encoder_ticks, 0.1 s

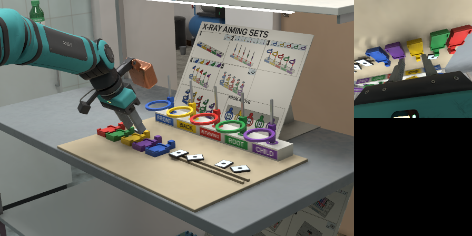R joints -53 -5 114 -20 48 42, 482 455 57, 45 16 -88, -35 94 0, 45. Camera 92 -961 545, 32 90 -31, 94 -35 -4
1450,1988,3343,1818,2599,2531,45

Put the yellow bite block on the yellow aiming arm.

1437,1991,3343,1825,2604,2536,45
